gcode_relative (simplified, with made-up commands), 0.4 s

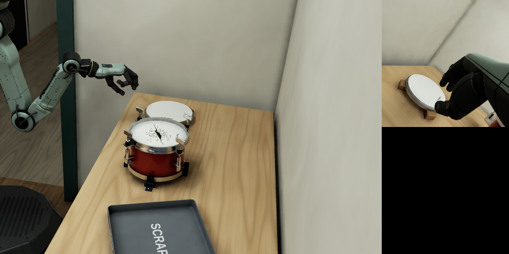R 590 5 954, 52 10 -85, 83 15 53, 34, tips 20 29 149, 31 83 150, 8 83 150, -14 48 80. Base. Camera 615 -1889 1848, 12 86 -49, 99 -8 9

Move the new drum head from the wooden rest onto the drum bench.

G91 G1 X14.0 Y2.8 Z-33.7 A1.6 B-8.4 C-0.1 S34.5
